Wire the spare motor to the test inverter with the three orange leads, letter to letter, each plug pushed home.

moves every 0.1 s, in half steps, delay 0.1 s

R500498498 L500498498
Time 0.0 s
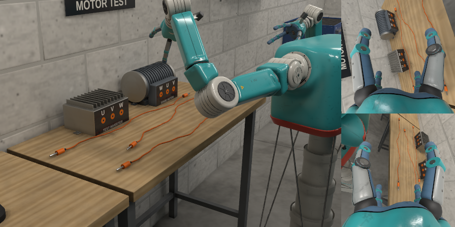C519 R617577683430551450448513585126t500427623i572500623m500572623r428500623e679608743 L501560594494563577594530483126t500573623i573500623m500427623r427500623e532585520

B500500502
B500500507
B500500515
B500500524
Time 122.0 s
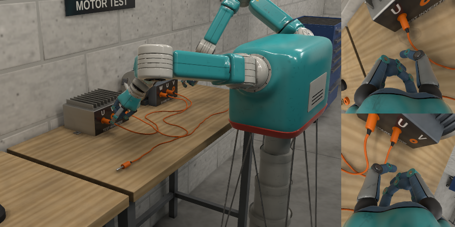C519 R524630706473586544583498556029t500487621i488500596m500530623r517500576e578527705 L452629595443581511521501598030t500514621i488500596m500470623r517500576e491561521

R556496497499538496500 L511496447497468497500
R556498497499538496500 L511498447497468497500
R558500498501540496500e499492487 L511498447496468499500
R558502498501538496500e499494487 L513498448496468499500
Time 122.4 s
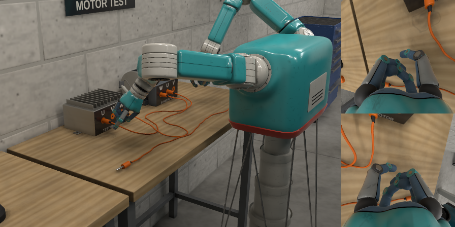C519 R535630706487586549594496534030t500486621i488500596m500530623r517500576e578525704 L454629584443582497500503600030t500514621i488500596m500470623r517500576e493561518

R558504500500538498500e499496494 L515500448497468497500
R558506500500538498500e500500498 L515502448497468497500
R556506499501538496500 L514504450497468497500
R558506500499538496500 L515506448497468497500
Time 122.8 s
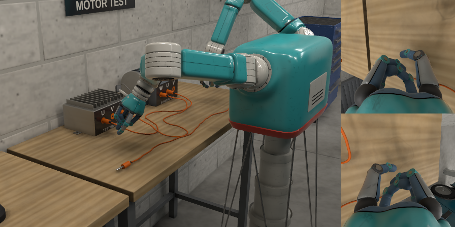C519 R548631706503586551600493505030t500486621i488500596m500530623r517500576e578524703 L457629573447583482476505597030t500514621i488500596m500470623r517500576e496560515

R557508502499540496500 L517506449497468497500
R557510502501538496500e497504503 L516506450497468497500
R555512501501538496500e498506510 L516508450497468497500
R555514501500538498500e502518533 L516512450497468497500
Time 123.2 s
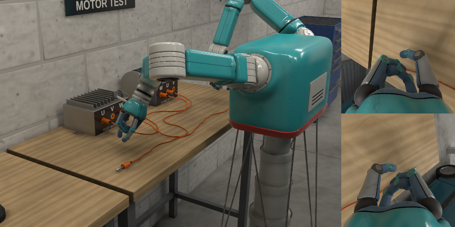C519 R562634706522585547596490473030t500486621i488500596m500530623r517500576e578525705 L461632560456584467451509587030t500514621i488500596m500470623r517500576e499559512

R555518503500538498500e503524540 L518514453497468497500
R550522504500538498500e501526537 L517516455497470497500
R545524501501536496500e500532541 L514520458499472498500
R535524500499528496500e500534541 L510520467498476500500
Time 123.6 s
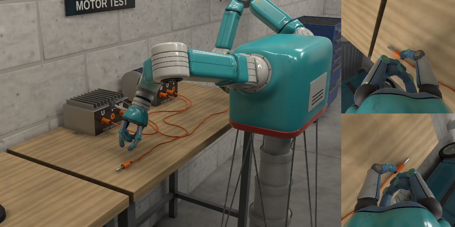C519 R572638706534585541586489450030t500486621i488500596m500530623r517500576e579529711 L464635551465584458435511575030t500514621i488500596m500470623r517500576e500559511

R520520501499520498500e498530533 L506516483498482500500
R508512502500512500500e498520518 L504512493498490500500
Re500508508
R500498498
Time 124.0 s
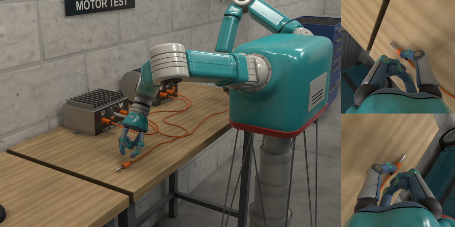C519 R576642706541584535578488439030t500486621i488500596m500530623r517500576e579535718 L465639547471583453427512567030t500514621i488500596m500470623r517500576e499561511

hold
hold
hold
R503516497500494500500 L500504500500494500500
R505534495500490500500 L500514500500486500500
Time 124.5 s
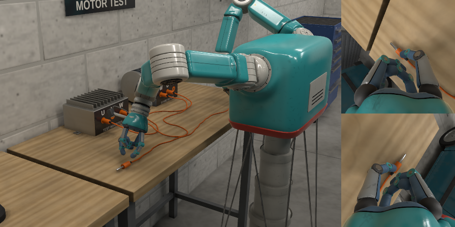C519 R576642706540584536579488440030t500486621i488500596m500530623r517500576e578536718 L465639548471583453426512567030t500514621i488500596m500470623r517500576e499561511

R503536497 L500524500500480500500
R500526498 L500528500500480500500
R502514499 L500528500500488500500
L502524500
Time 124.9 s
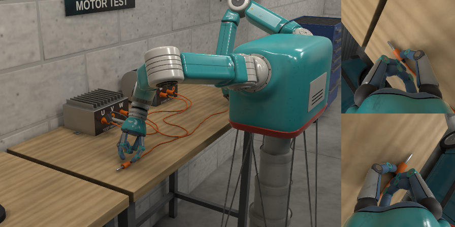C519 R576649706539584537581488443030t500486621i488500596m500530623r517500576e575541717 L465644548477583450419512557030t500514621i488500596m500470623r517500576e496563514

Rt500501498 L502512499
Rt500503496
Rt500502496
Rt500500499
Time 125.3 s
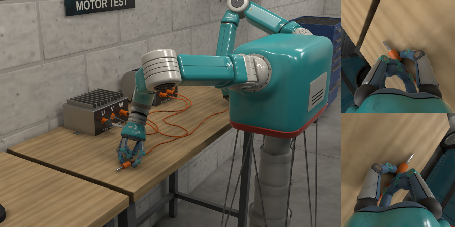C519 R577649706539584537581488443028t500489618i488500596m500530623r517500576e574541717 L465648548478583449418512556030t500514621i488500596m500470623r517500576e495565515

Rt500499502
Rt500500501
hold
L500498500
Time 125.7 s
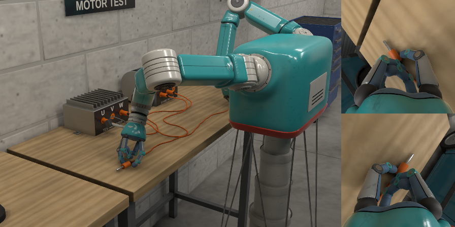C519 R577649706539584537581488443028t500488619i488500596m500530623r517500576e574541717 L465648548478583449418512556030t500514621i488500596m500470623r517500576e495565515

L500498500500498500500
R500496500t500500501 L500500500
hold
Rt500499501 Lt500498498
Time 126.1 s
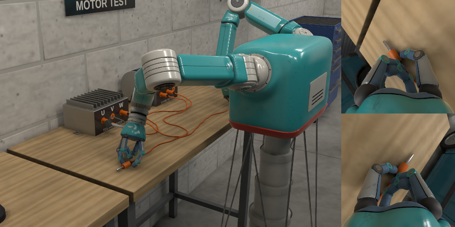C519 R577649706539584537581488443028t500489618i488500596m500530623r517500576e574541717 L465648548478583449417512555030t500514621i488500596m500470623r517500576e494565515

R500498498t500499501 L502498499t500498496
hold
Rt500499501 Lt500500499m500509502
Rt500499501 Lt500501502m500513498
Rt500499501 Lm500516495
Rt500499501 Lt500499500m500518493
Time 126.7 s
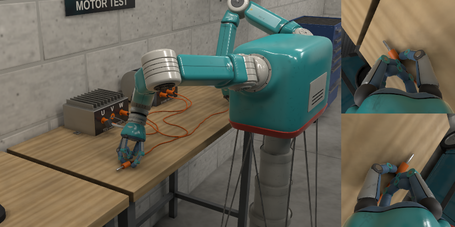C519 R576649706539584537581488443029t500487620i488500596m500530623r517500576e574541717 L465648548478583449418512555023t500512619i488500596m500476624r517500576e494565515

Lm500515494
Lt500497496m500514494
Rt500502497 Lt500498497m500515492
Rt500502496 Lt500498496m500515490
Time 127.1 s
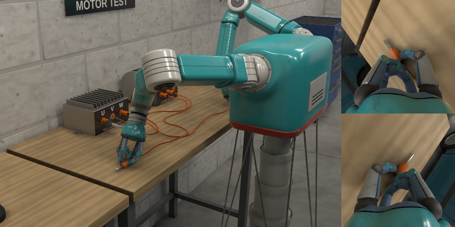C519 R576649706539584537581488443030t500487621i488500596m500530623r517500576e574541717 L465648548478583449417512555012t500515619i488500596m500489619r517500576e494565515

Rt500503496 Lt500495495m500514491
Rt500500501 Lt500491494
Rt500499502 Lt500485491
Rt500500501
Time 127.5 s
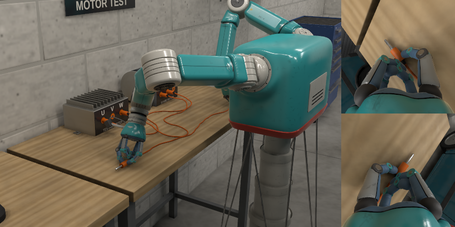C519 R576649706539584537581488443028t500489618i488500596m500530623r517500576e574541717 L465648548478583449418512555011t500517618i488500596m500493617r517500576e494565515

hold
Rm500495500 Lt500493497
Rm500491502 Lt500491494
Rt500499500m500484496 Lt500490493
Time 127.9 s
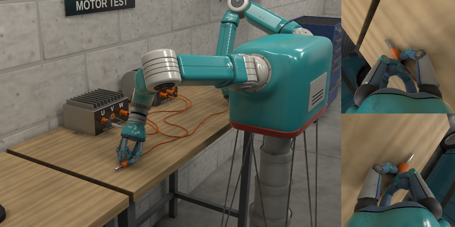C519 R576649706539584537581488443025t500489618i488500596m500528623r517500576e574541717 L465648548478583449418512555011t500514618i488500596m500490619r517500576e494565515

Rt500499501m500483494 Lt500489493
Rm500482492 Lt500488493
Rm500485493 Lt500487492
Rt500503496m500485492
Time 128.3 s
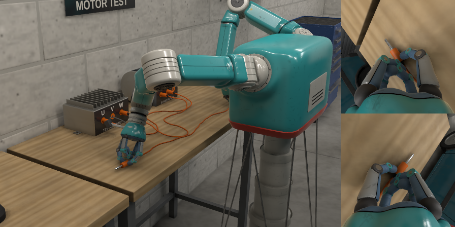C519 R576649706539584537581488443013t500487620i488500596m500514620r517500576e574541717 L465648548478583449418512555011t500514617i488500596m500490619r517500576e494565515

Rm500484490
Rm500484489
Rt500507495m500484488
hold
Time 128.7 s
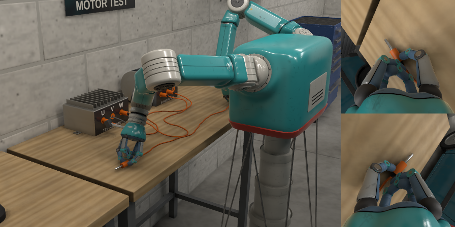C519 R576649706539584537581488443011t500483620i488500596m500508617r517500576e574541717 L465648548478583449418512555011t500513617i488500596m500489619r517500576e494565515

hold
R496480501500492500500 L500480510500508500500
R487462501500484502500 L499462520502516500500
R479458501500474502500 L500458533502524500500
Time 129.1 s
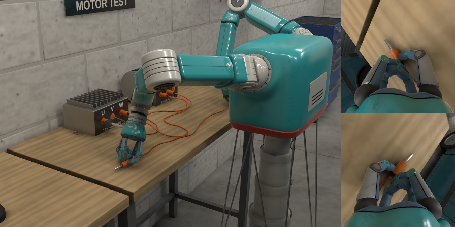C519 R576648706538584538582488444011t500482619i488500596m500507617r517500576e575540717 L465647549477583450419512557010t500512617i488500596m500488620r517500576e495565515

R475464502500466502500e509468482 L500464541504530499500
R468470503500464502500 L497470547504534499500
R467474502500464502500 L496474549504536501500
R464478504499462504500 L498480551504536501500e492492517
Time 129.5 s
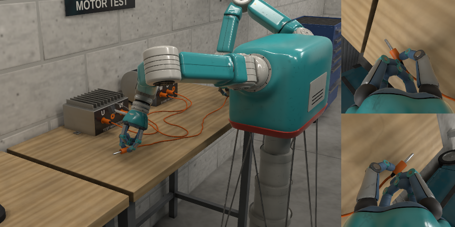C519 R570641706527585545593489465011t500482619i488500596m500507616r517500576e577533714 L464639557467584458433511573011t500512617i488500596m500488620r517500576e495562515

R464480504499462504500 L497482553504534501500e489490518
R462484503499464504500 L499484553502534499500e488498516
R460486504499464504500 L500486551504534499500
R460488504500464502500 L500488551504534501500
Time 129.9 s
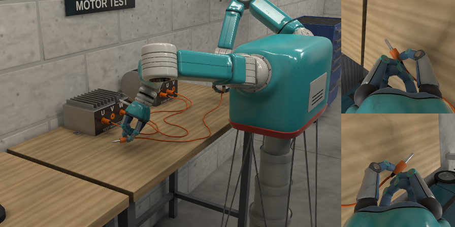C519 R561637707512586549599491492011t500482619i488500596m500507616r517500576e579530713 L463635569458585469454509588011t500512617i488500596m500488620r517500576e493561519

R460490504500462502500 L501488554504536501500
R460492504499462504500 L503492554504536499500
R459494506499464504500 L502492552504534501500
R461494507499464504500e503496503 L504494552504534501500
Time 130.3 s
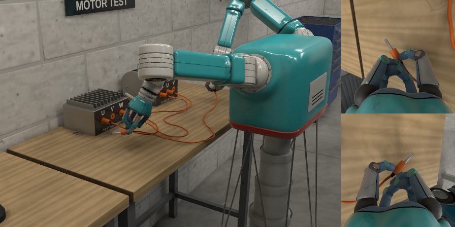C519 R552635709496587550598493520011t500482619i488500596m500507616r517500576e581529714 L463634581451586484479507598011t500512617i488500596m500488620r517500576e490562522

R461496507499464504500 L505496555504534499500
R459498506499462504500 L503496554504534501500
R459502508500462502500 L504498552504534501500
R461502509500464502500 L505498553504536501500
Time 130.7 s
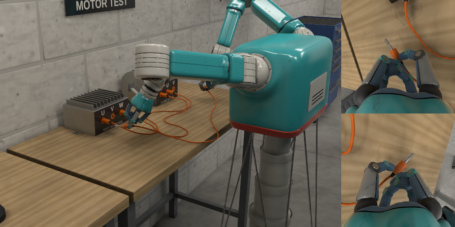C519 R541635710479587545587496549011t500482620i488500596m500507616r517500576e582529716 L463633595449586501508504600010t500512617i488500596m500488620r517500576e487563527

R461502507499464504500 L505500553504536499500
R461504509499464504500 L505504553504534499500
R462508511499464504500 L505506553504534501500
R464512512499464504500 L501510548504534501500
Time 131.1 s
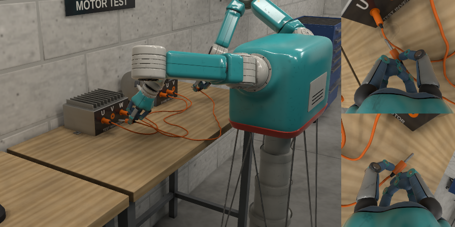C519 R533637712467587538573498568012t500481619i488500596m500506616r517500576e583531719 L464634605451586514531502595010t500512617i488500596m500488620r517500576e485564529

R469512511500468502500 L496514542504530499500
R480510507500476502500 L495512528502522500500
R488506505500486502500 L494508515502514500500
R498500501500494502500
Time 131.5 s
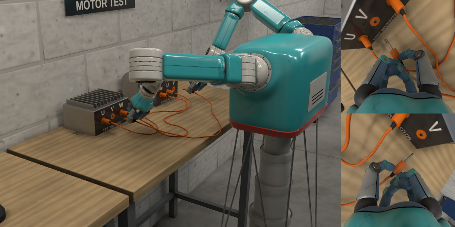C519 R526640714457586528554500584012t500481620i488500596m500506616r517500576e584535724 L463637615455585527552500586011t500512617i488500596m500488620r517500576e483567533

R500498500500498500500 L500500500500502500500
hold
hold
hold
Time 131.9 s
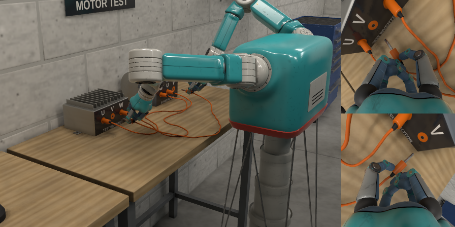C519 R525640714457586527553500585011t500482620i488500596m500506616r517500576e584535724 L463638616456585528553500585011t500512617i488500596m500488620r517500576e483567533

R490496508500492500500 L490496508502496500500
R478496515499486498500 L477498517501494502500e491500520
R470496519499484498500 L470500521501494502500
R471496518499484498500 L470498519503494503500
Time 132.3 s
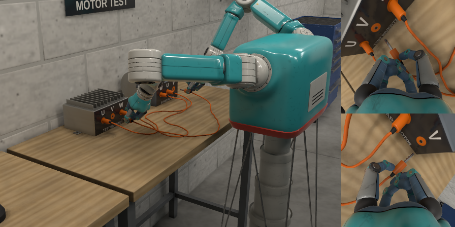C519 R523640716456587524548500588011t500482620i488500596m500506616r517500576e584535724 L460638617455585527551500586011t500512617i488500596m500488620r517500576e482567535

R478496515499490498500 L478496513501496502500
R483496510 L483496510
R485496509 L485496511
R488496507 L487498509
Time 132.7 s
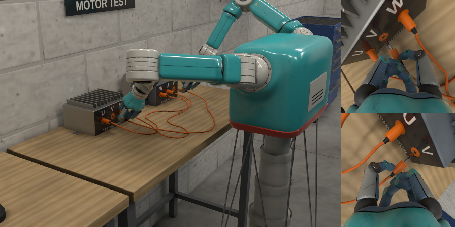C519 R518640719456588520541500591011t500482620i488500596m500506616r517500576e582534722 L455638621453584526549500587010t500511617i488500596m500488620r517500576e481568538

R493496502
L500496500
hold
hold
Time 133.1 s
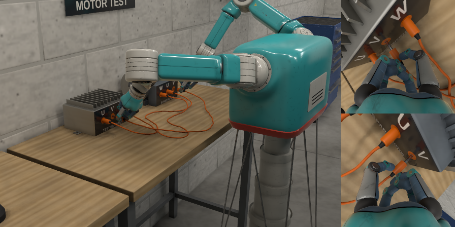C519 R516640721456588520542500591012t500481620i488500596m500506616r517500576e581535721 L453638622453584527549500587011t500512617i488500596m500488620r517500576e480568540

R497498503500498502500 L496496501
R493496504500496502500 L491496504500502500500
R493496504 L490496506
R493496504 L491498504
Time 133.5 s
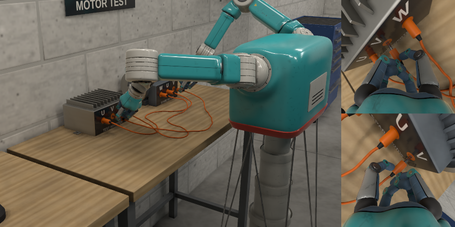C519 R515640721455587519541501591012t500481620i488500596m500506616r517500576e581535721 L452638623453584527549500587011t500512616i488500596m500488620r517500576e480568540

R489496503 L489498503
R489498503 L487498503
R490498508 L488498507501500502500
R491498510 L489498512
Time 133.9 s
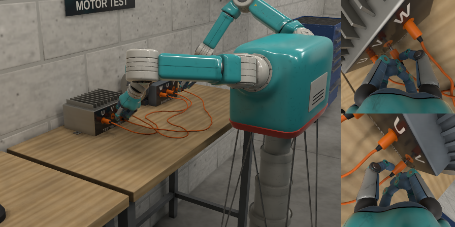C519 R514640722455587519540501592012t500481620i488500596m500506616r517500576e580535720 L451637623453584527550500587010t500512616i488500596m500488620r517500576e480568541

R492498506 L488498507
R491498502e491498485 L486498505
Re491496485
R493496502502500500500
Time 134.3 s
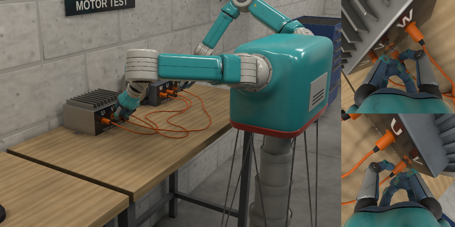C519 R513640722455587519540501592012t500481620i488500596m500506616r517500576e579535718 L450637624453584527550500587010t500512616i488500596m500488619r517500576e480569541

hold
L493500502
hold
hold
Lt500506501m500501498
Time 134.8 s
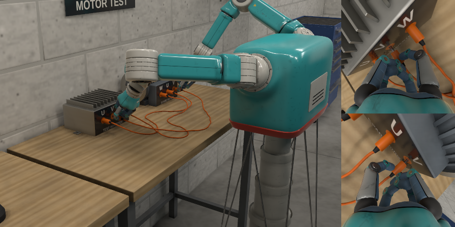C519 R513640722455587519540500592012t500481620i488500596m500506616r517500576e579534718 L450637624453584527550500587010t500512616i488500596m500489619r517500576e480569541

Lt500514500m500492499
hold
Lt500513499m500489501
R495496503 Lt500500498m500489504
